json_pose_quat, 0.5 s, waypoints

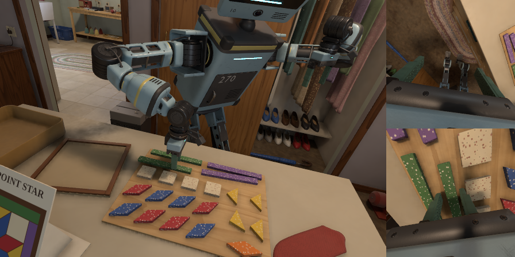R 326 -422 821, 0 0 -100, 71 -70 0, 38. L 406 149 1112, 0 0 -100, 0 -100 0, 110. Base. Camera 859 -741 1362, -69 49 -53, 52 85 11
{"right": {"position": [0.326, -0.422, 0.821], "rotation": [0.001, 0.923, 0.385, 0.000], "gripper": 0.038}, "left": {"position": [0.406, 0.149, 1.112], "rotation": [0.002, 1.000, 0.000, 0.001], "gripper": 0.110}, "base": [0.000, 0.000, 0.000]}

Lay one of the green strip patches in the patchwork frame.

{"right": {"position": [0.325, -0.424, 0.809], "rotation": [0.002, 0.923, 0.385, 0.000], "gripper": 0.032}}
